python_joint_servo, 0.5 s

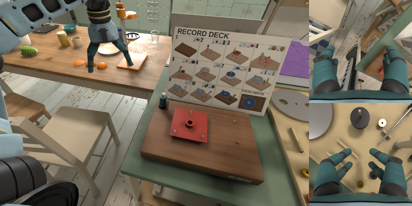R joints 118 56 -125 94 -97 70 -16, 572 -367 82, 32 -22 -92, -59 -81 -1, 39, tips 19 -28 131, 19 28 131, -19 28 131, -19 -29 131. L joints 126 65 -108 90 -75 105 -20, 468 378 215, -1 1 -100, 71 -70 -1, 112, tips 19 66 131, 19 -66 131, -19 -66 131, -19 66 131. Torso joints 650. Base. Camera 125 36 491, 62 31 -72, 45 -89 0
right.servo_j([2.054, 0.977, -2.185, 1.633, -1.701, 1.215, -0.281])
right.gripper.move(0.039)
right.move_thumb(0.019, -0.028, 0.131)
right.move_index(0.019, 0.028, 0.131)
right.move_middle(-0.019, 0.028, 0.131)
right.move_ring(-0.019, -0.029, 0.131)
left.servo_j([2.197, 1.137, -1.888, 1.571, -1.317, 1.830, -0.356])
left.gripper.move(0.112)
left.move_thumb(0.019, 0.066, 0.131)
left.move_index(0.019, -0.066, 0.131)
left.move_middle(-0.019, -0.066, 0.131)
left.move_ring(-0.019, 0.066, 0.131)
torso.move(0.650)
base.move(0.000, 0.000, 0.000)

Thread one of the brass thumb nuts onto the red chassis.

right.servo_j([1.870, 0.960, -2.123, 1.129, -1.565, 1.022, -0.873])
right.gripper.move(0.040)
right.move_middle(-0.019, 0.029, 0.131)
